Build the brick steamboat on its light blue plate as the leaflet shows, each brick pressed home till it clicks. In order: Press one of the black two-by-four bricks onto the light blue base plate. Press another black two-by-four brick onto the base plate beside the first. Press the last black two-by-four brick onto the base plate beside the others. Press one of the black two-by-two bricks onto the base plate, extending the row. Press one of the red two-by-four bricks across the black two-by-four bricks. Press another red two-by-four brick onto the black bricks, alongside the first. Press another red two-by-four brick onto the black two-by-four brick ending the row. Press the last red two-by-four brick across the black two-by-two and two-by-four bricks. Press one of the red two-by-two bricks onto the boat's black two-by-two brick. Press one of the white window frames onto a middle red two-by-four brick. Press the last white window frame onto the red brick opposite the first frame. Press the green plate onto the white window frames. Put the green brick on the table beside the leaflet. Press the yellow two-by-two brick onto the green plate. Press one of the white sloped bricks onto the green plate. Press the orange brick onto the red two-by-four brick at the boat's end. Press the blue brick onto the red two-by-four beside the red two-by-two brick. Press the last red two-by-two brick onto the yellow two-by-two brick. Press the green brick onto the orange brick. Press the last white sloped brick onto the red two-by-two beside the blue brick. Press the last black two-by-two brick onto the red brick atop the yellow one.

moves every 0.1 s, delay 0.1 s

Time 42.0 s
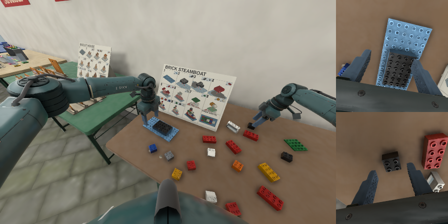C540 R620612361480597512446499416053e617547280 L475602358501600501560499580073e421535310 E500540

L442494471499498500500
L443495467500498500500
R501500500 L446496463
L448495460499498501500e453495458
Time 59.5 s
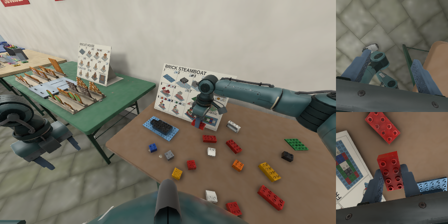C540 R534602349500600500439500420031e595541301 L408594302500600500553500585073e364537240 E500540

R440503516e444500521
R440503516e442501516
R441503515e439502512
R445503514
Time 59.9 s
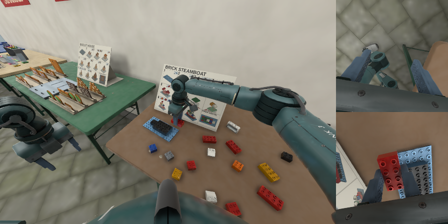C540 R508604356500600500440500420031e571543310 L408595302500600500553500585073e364537240 E500540

R461509510
R479515506
R493511504
hold
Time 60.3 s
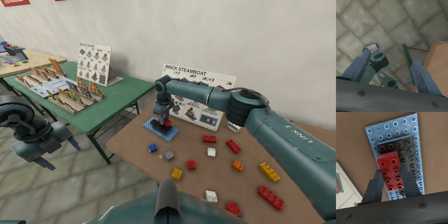C540 R493608359500600500440500420031e551545311 L408594302500600500553500585073e364538240 E500540

R500500500
hold
hold
R501502500500499500500
R501505501
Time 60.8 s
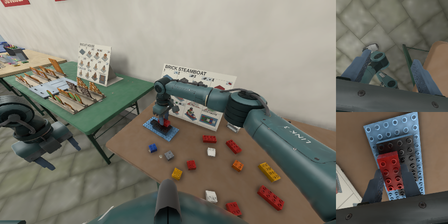C540 R493608360500600501440500420031e551545311 L408594302500600500553500585073e364538240 E500540

R501506501
R500506500
R500510500
R500514500
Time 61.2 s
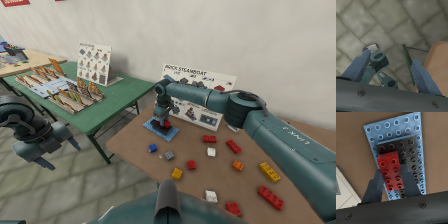C540 R493611360500600501441500419031e551547311 L408594302500600500553500585073e364538240 E500540

R500515500
hold
hold
R500514500
R500516500
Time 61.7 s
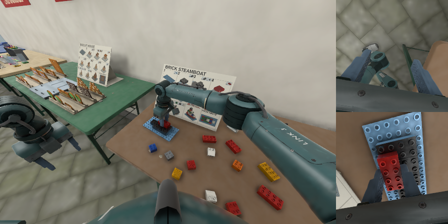C540 R493612360500600501441501419031e550548311 L408594302500600500553499585073e363538241 E500540

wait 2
R500517500
hold
R500510500
R500503500499500500510
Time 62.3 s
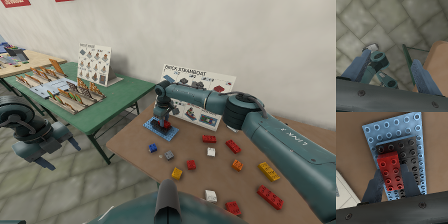C540 R493612361499600501441501419031e550548312 L408594302500600500553499585073e363538241 E500540

R500502500
hold
R500499499
hold
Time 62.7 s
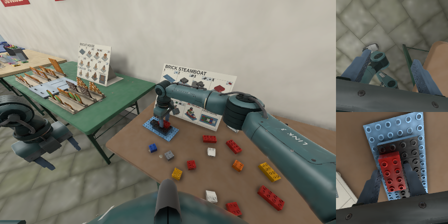C540 R493612360499600500441500419041e550548311 L408594302500600500553500585073e364538240 E500540

hold
hold
R500487500
R504475498500500500540
